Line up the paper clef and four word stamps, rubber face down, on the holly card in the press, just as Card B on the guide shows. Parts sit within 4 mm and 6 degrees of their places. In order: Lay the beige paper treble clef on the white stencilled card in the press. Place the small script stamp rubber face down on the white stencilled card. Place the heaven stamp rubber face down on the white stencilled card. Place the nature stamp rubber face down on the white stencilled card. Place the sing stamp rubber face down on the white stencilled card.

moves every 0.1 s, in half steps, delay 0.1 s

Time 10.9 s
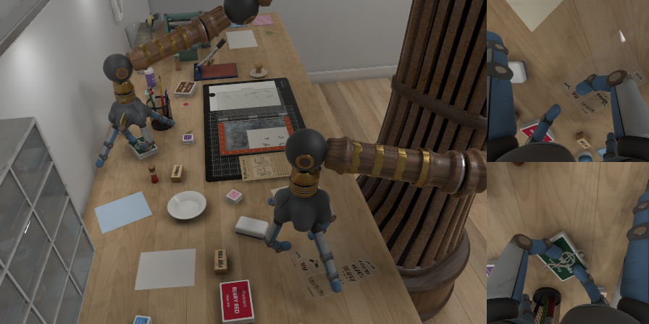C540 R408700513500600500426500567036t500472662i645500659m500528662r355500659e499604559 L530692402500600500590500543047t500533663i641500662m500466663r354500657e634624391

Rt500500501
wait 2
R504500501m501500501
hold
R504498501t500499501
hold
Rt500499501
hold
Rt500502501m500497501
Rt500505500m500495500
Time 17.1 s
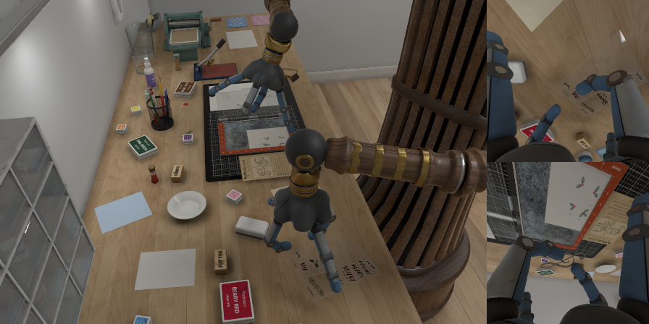C540 R503675518464592484473473408026t500477663i640500663m500523663r359500662e534608633 L530692402500600500590500543047t500533663i641500662m500466663r354500657e633624391

R564522500523446485500
R556526499521446481500
R548534498520446480500
R536542499515444479500
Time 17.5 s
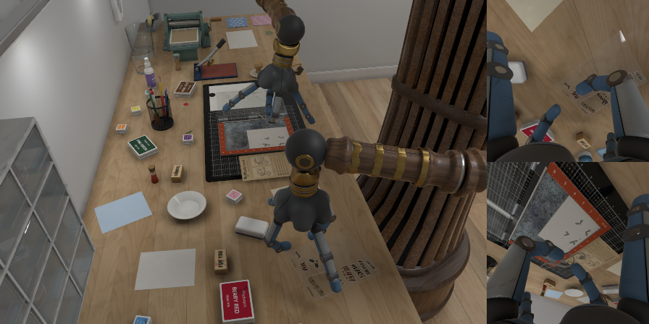C540 R518681518480597489511491401026t500477663i640500663m500523663r359500662e520598628 L530692402500600500590500543047t500533663i641500662m500466663r354500657e633624392

R521548498511446481500
R501546496508462486500
R488538496503480492500
R491522498501492496500
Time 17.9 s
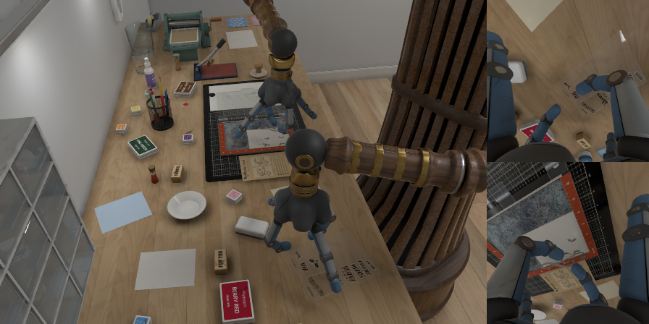C540 R523690518495600494544496410026t500477663i640500663m500523663r359500662e509592620 L530692402500600500590500543047t500533663i641500662m500466663r354500657e633624391

R497506500
hold
hold
hold
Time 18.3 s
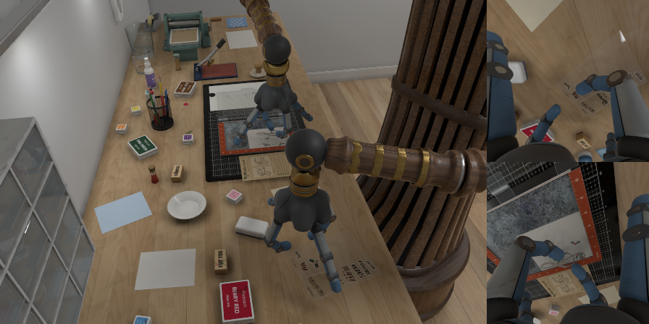C540 R521694517499600494549496413026t500477663i640500663m500523663r359500662e508591619 L530692402500600500590500543047t500533663i641500662m500466663r354500657e634624391

hold
R503500500
R501500498
R501500498
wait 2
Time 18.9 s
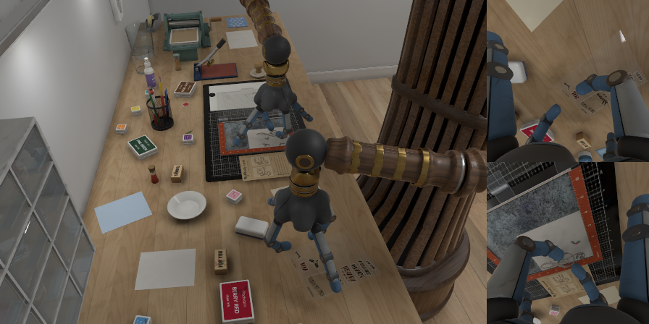C540 R521694517499600494549496413026t500477663i640500663m500523663r359500662e508591619 L530692402500600500590500543047t500533663i641500662m500466663r354500657e634624391

R504512498500502503500 L502506501t500498500m500503500
R504522495500504503500 L502512501t500493500m500508500
R504516495502504501500 L502514501t500490500m500512500
L503514500m500512500
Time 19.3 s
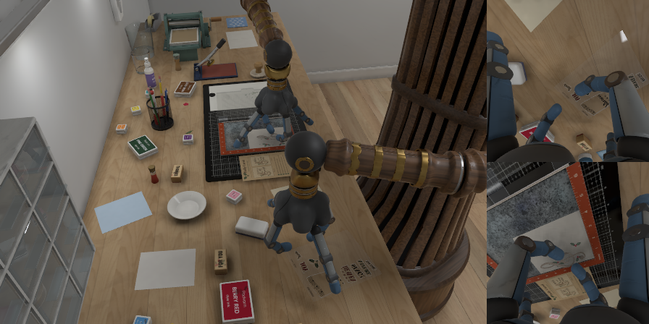C540 R521698517498600495547497412026t500477663i640500663m500523663r359500662e509593618 L529694402500600500590500543038t500529663i641500662m500471663r354500657e633625392

L503514500500502500500t500494500m500505500
R502498501 L502514501t500495500m500505500
L502514501t500499499m500501499r501500501
L502514501t500500499i504500497m500502499r502500502
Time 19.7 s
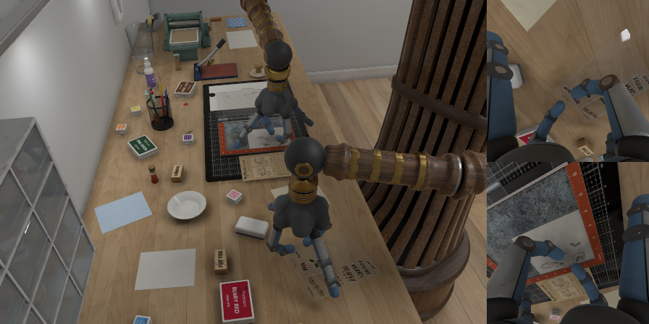C540 R521698516497600495547497412026t500477663i640500663m500523663r359500662e509594617 L529698402500600500591500542021t500520663i641500662m500479663r354500657e633625393

L502514501t500499499i505500496r500500501
R503500500 L502516501i503500497m500501500r501500501
R503510500 L502520501r502500502
R503520500 L503522500r502500501
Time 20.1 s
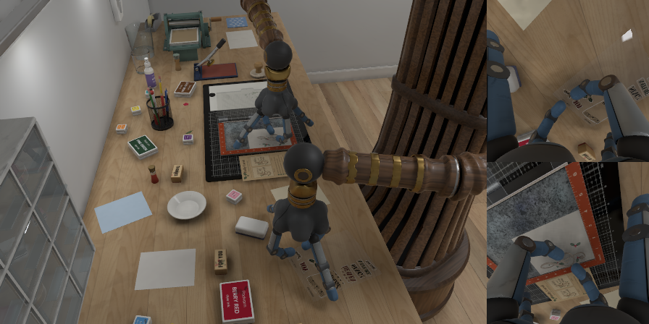C540 R521698516497600495547497412026t500477663i640500663m500523663r359500662e509594617 L529701402500600500591500542019t500520662i644500659m500481662r354500658e633626394

R502518501 L503518500i502500498r499500499
R502510501 L503510500
L503504500t500501501i506500495r495500495
R503500500 Li505500496r495500496
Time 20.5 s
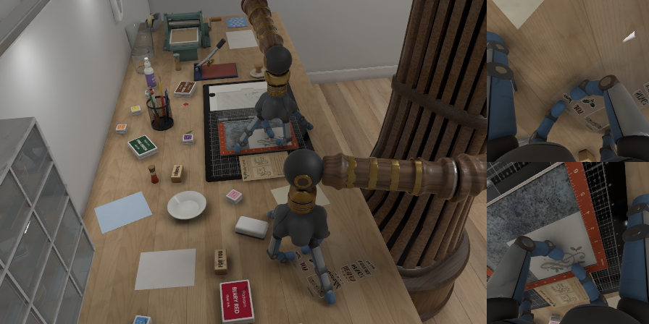C540 R521702517498600495547497412026t500477663i640500663m500523663r359500662e509596617 L529705402500600500591500542018t500519662i640500663m500481662r360500663e633627395

Li503500497r496500497
hold
hold
L503496500i498500501
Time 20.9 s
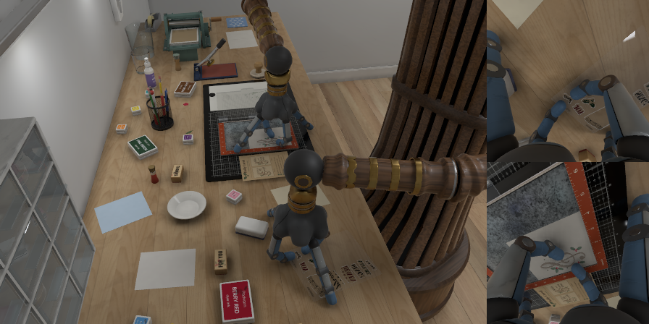C540 R521702516497600495547497412026t500477663i640500663m500523663r359500662e509596617 L529705402500600500591500542019t500520662i643500660m500481662r356500660e633627395

L503492500r501500501e496492492
L502492501
Lr501500501
L502498501
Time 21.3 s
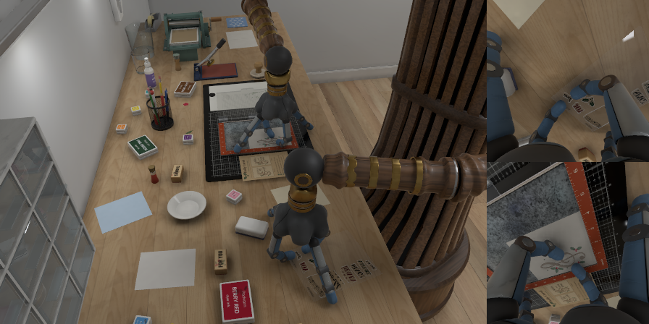C540 R521702516497600495547497412026t500477663i640500663m500523663r359500662e509596617 L529704402500600500591500542019t500520663i641500661m500481662r356500660e633626394

hold
L503502500
L503506500
L503506500
hold
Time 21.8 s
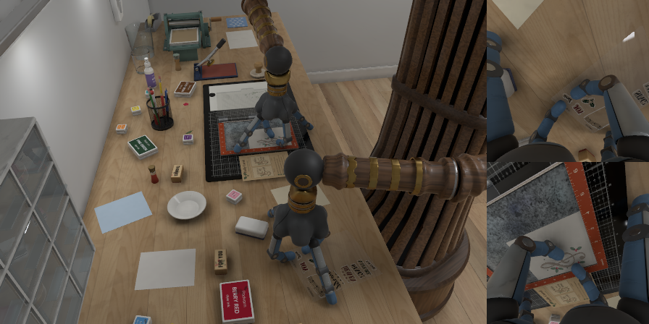C540 R521702516497600495547497412026t500477663i640500663m500523663r359500662e509596617 L529705402500600500591500542019t500520663i641500661m500481662r357500660e633627395

hold
Ri502500498m500499500 Lt500498499i499500501m500503498
R501502498t500500501i501500500m500499500 L500502500t500496497i497500503m500506496r504500503
R503500500t500499500m500501500 Lt500495497i494500505m500507495r508500506
R503498500t500498500i501500499m500502500 L503498500i492500506r509500507
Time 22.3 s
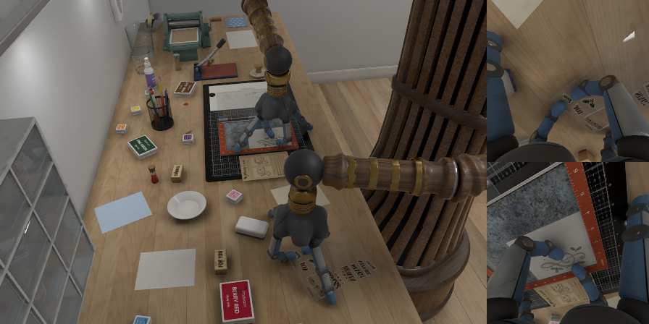C540 R521702516497600495547497412026t500477663i639500664m500523663r359500662e509596617 L529705403500600500591500542015t500518661i641500662m500483661r358500661e633627395

Rt500497500i500500501m500503500 Li492500506m500503499r508500506
Rt500496500i501500500m500503500 Lt500499500i492500506m500502500r508500506
R502494501 Lt500499500i492500505r508500506
R502488501 Lt500499500i492500505m500502500r508500506
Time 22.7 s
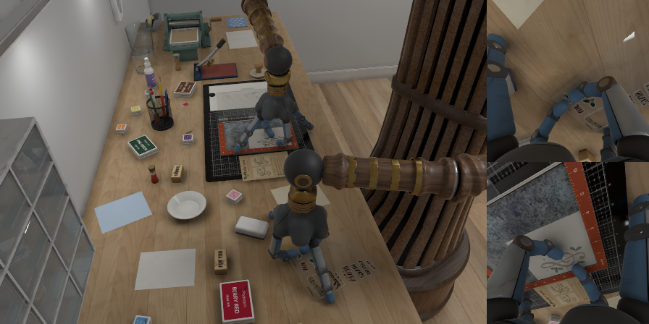C540 R522702516497600495547497412031t500475663i640500663m500525663r359500662e509596617 L529705402500600500591500542006t500515659i637500665m500488658r363500665e633627395

R501480498i503500498r498500499 Lt500499500i492500505
R501474498i504500496r497500497e499494504 Lt500499500i492500505
R503466500t500501500i504500496r496500497 L503504500499500502500t500498500i492500505m500502500
R503466500i504500496 L502504501499500504500i492500505
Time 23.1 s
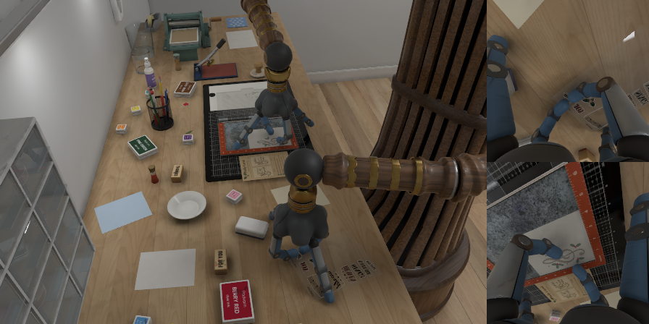C540 R521698516497600495547497412034t500473663i642500661m500526663r357500660e509595618 L529705402500600500591500542004t500514659i635500666m500490658r365500667e633626395

R503480500i503500497r498500498 Li492500505
Ri503500497 Lt500498500i492500505m500502500
L503504500i492500505
Ri503500497r499500499 L503500500
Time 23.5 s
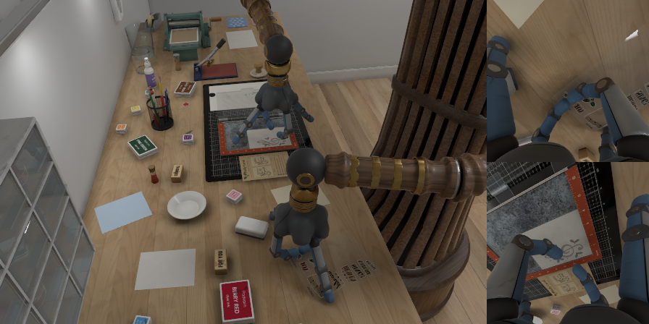C540 R522694517497600495547497412033t500474663i639500664m500526663r355500658e509593618 L529705402498600499591502542000t500512659i634500667m500492658r365500667e634627395

Lt500498500m500502499
R503498500i505500496 Li492500505
L503502500i492500505m500502499
Lm500502499
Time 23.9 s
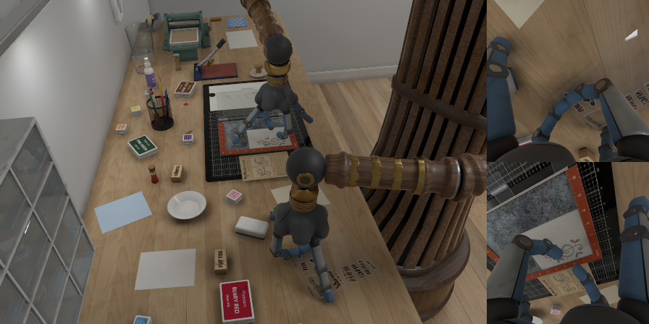C540 R521694516497600495547497412033t500474663i637500665m500526663r354500657e509593618 L529704402498600499591502542000t500510660i632500668m500493658r366500668e634627395

R503496500i505500496 L503498500i494500503m500502500r500499500
R501492498i505500496 L503488500t500503501i502500499m500497502r498500499
R501486498 L503478500t500507502i510500494m500491503r492500494
R503484500 L503468500500500497500t500508503i514500491m500489504r494500495
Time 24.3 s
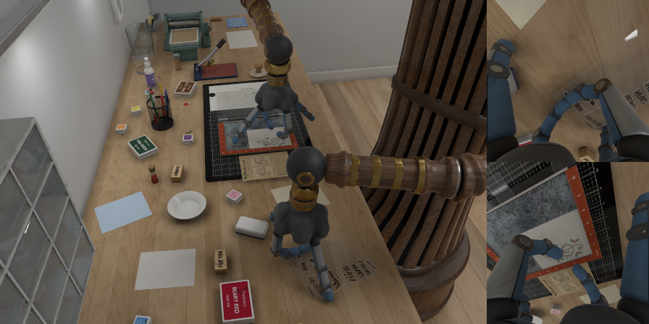C540 R521693516497600495547497412033t500474663i644500660m500526663r354500657e509593618 L529703402498600500591502542000t500510660i628500670m500493659r367500668e634627395

R503484500i502500498 L503466500i513500490r493500494
R501484498 L502470501501500498500r492500493
R501488498 L503478502
Li504500496
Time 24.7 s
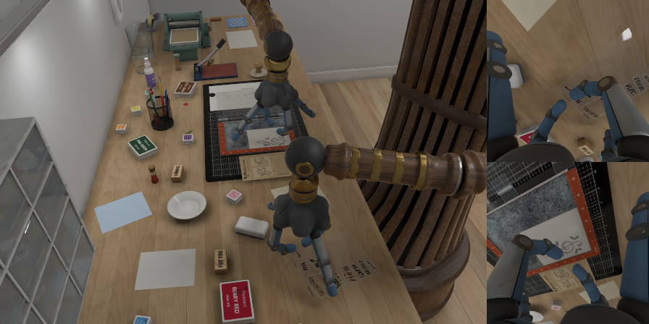C540 R521690516497600495547497412033t500474663i644500659m500526663r354500657e508591618 L529697402500600500591501542016t500518663i642500661m500483663r359500662e634625393

hold
Li504500496
Li503500497
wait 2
L503498500
Li503500497
hold
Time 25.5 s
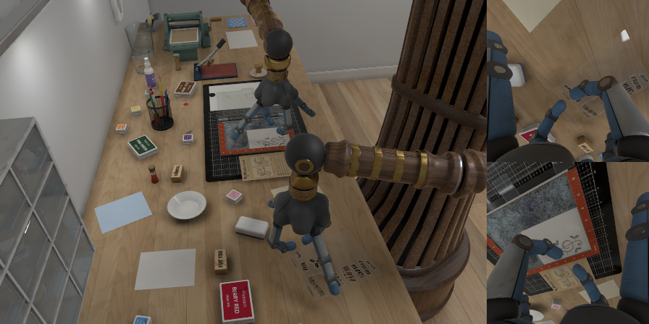C540 R521689516497600495547497412033t500474663i644500659m500526663r354500657e508591618 L529695403500600500591500542016t500518663i641500662m500482663r354500658e634625393

L503498500
Li503500497
L503500500
L504508501i503500497
L504520501i503500497
L503524500i503500497
L503524500e494500501
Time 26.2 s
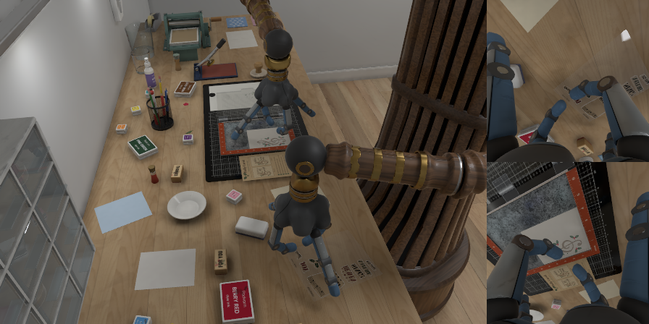C540 R521689516497600495547497412033t500474663i644500659m500526663r354500657e508591618 L530697403500600500591500542016t500518663i639500664m500482663r354500658e634626394

L503526500
R503498500 L503526500
L502520501i506500495
L503512500
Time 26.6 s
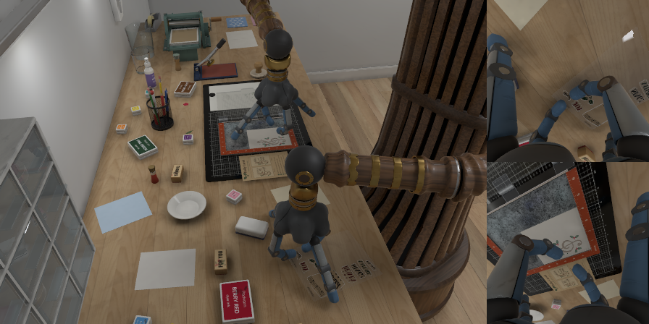C540 R521689516497600495547497412033t500474663i644500659m500526663r354500657e508591618 L530703402500600500591500542016t500518663i637500665m500482663r354500658e634627394

hold
Li506499495
hold
hold
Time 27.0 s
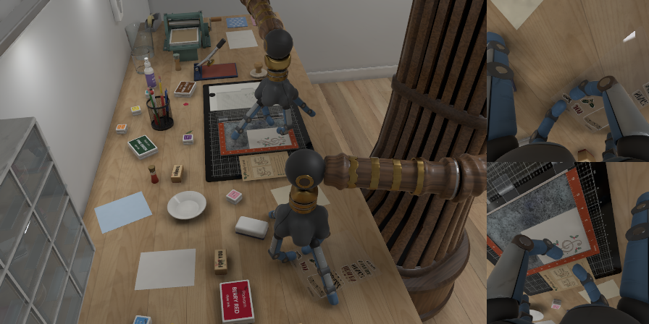C540 R521689516497600495547497412033t500474663i644500659m500526663r354500657e508591618 L530705402500600500591500542016t500518663i640500663m500482663r354500658e634627395

L502502501t500495500i504500496m500505500
hold
L503500500t500495500m500505500
L503498500t500495500m500499500
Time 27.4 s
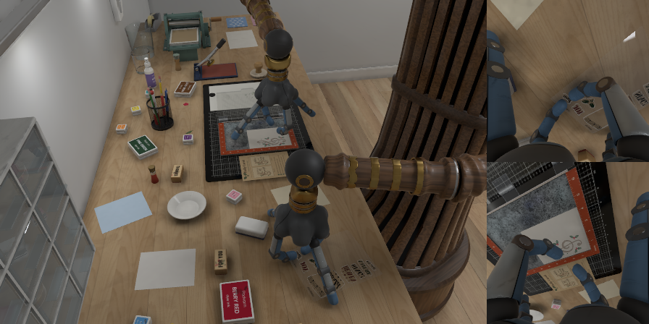C540 R521689516497600495547497412033t500474663i644500659m500526663r354500657e508591618 L530705403500600500591500542009t500514663i643500660m500485663r354500658e634627395

Lt500495500
Lt500499499i503500497m500503498r501500501
Lt500498497i500500499m500510494r505500504
Lt500497495i496500503m500514491r507500506
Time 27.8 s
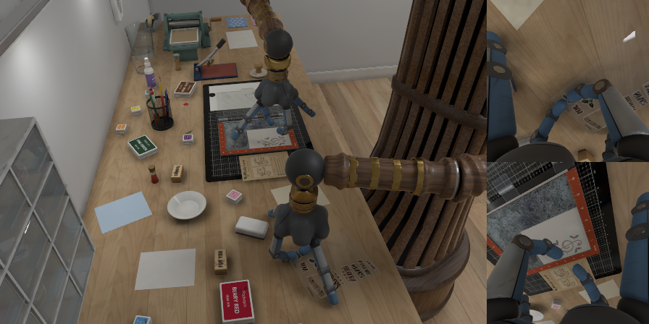C540 R521689516497600495547497412033t500474663i644500659m500526663r354500657e508591618 L530705403500600500591500542006t500510663i642500661m500484663r354500658e634627395

Lt500495495i494500505r508500506
Lt500493495i494500505m500512492r508500506
Li494500504r508500506
L503500500499500502500i494500504r508500506
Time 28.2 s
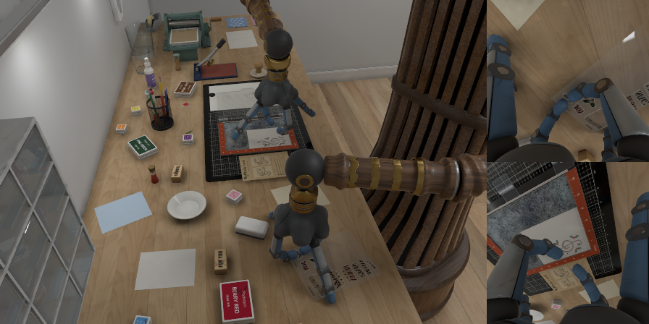C540 R521689516497600495547497412033t500474663i644500659m500526663r354500657e508591618 L530705403500600500591500542006t500513663i636500666m500487663r362500664e634627395

L503500500498500503500i494500504r508500505
L503502500498500503500i492500505r508500505
L503502500498500503500r508500505
L503502500498500503500i492500505r508500505
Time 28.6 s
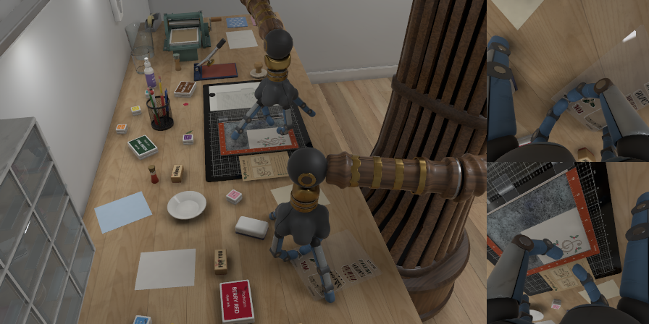C540 R521689516497600495547497412033t500474663i644500659m500526663r354500657e508591618 L530704402498600499591502542006t500512663i634500667m500486663r366500667e635628395

L504502501498500503500i492500505r508500505
L504504501498500506500
Li492500505r508500505
L504504501498500503500
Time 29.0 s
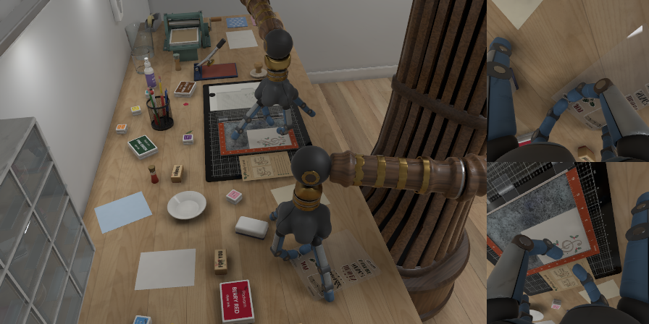C540 R521689516497600495547497412033t500474663i644500659m500526663r354500657e508591618 L530704402495600498591505542006t500512663i632500669m500486663r368500668e638629396

L502504501496500505500
L503504502498500506500i492501505r508500505
L504504501498500506500
L504504501498500506500i492500505m501512491r508500505
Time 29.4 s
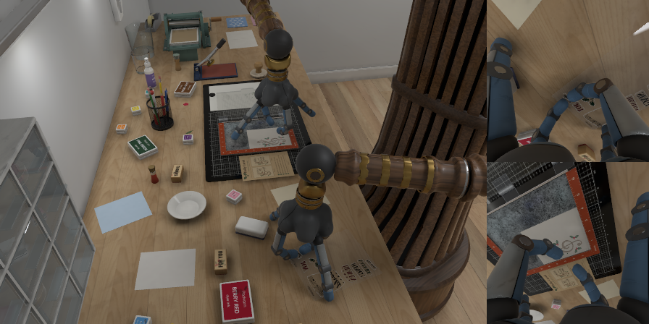C540 R521689516497600495547497412033t500474663i644500659m500526663r354500657e508591618 L529704402491600496590509542006t500512663i631500669m499486663r370500669e640630396

L504504501497500508500
L504504501497500508500
L504504501497500508500r508500505
L503504502498500506500
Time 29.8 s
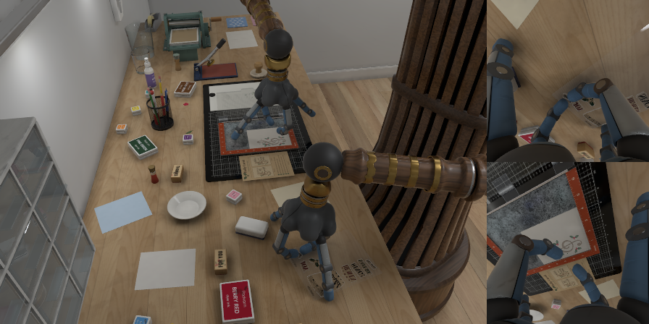C540 R521689516497600495547497412033t500474663i644500659m500526663r354500657e508591618 L530704402486599494590516541006t500512663i629500670m499487663r371500670e644631397

L504498501498500503500
L503490500
L502480501e497492490
L502470501m502512491r504500502e495488486
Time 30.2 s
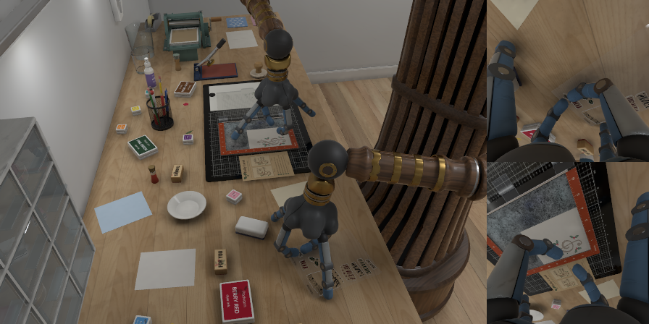C540 R521689516497600495547497412033t500474663i644500659m500526663r354500657e508591618 L530703402483598492589519541006t500512663i626500673m499487663r376500673e646632398

L503462500e497488488
L503462500e496490489
L503476500i498500501r502500501
hold
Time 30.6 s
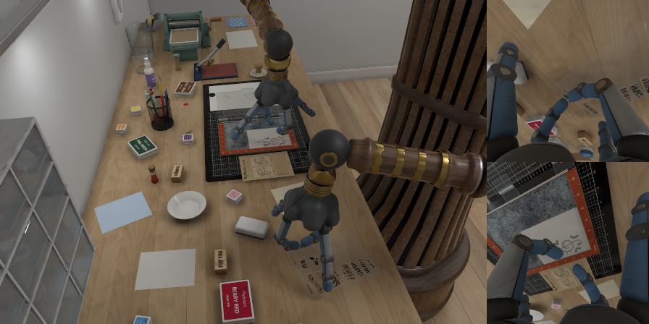C540 R521689516497600495547497412033t500474663i644500659m500526663r354500657e508591618 L530695402483598492589519541006t500512663i623500674m500487663r379500675e646630395

hold
hold
R499472494491498496500 L505472506509500504500t500494495i499500500m501510492r502500500
R495446486480496490500 L507444515521498508500t500496496m501508494
